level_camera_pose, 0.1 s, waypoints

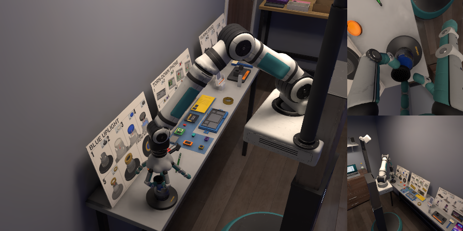R -56 1064 1039, 1 100 0, -16 0 -99, 41, tips 0 -30 132, 106 -34 135, 16 21 132, -17 23 133, -101 -33 138. Base. Camera 1166, 0 58 81, 100 0 0
R486766510501600500484500401041t500500500i500500500m500500500r500500500l500500500 B500500500

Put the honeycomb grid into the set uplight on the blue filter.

R489768511500600500486500401040t500500499i500500499m500501500r501498499
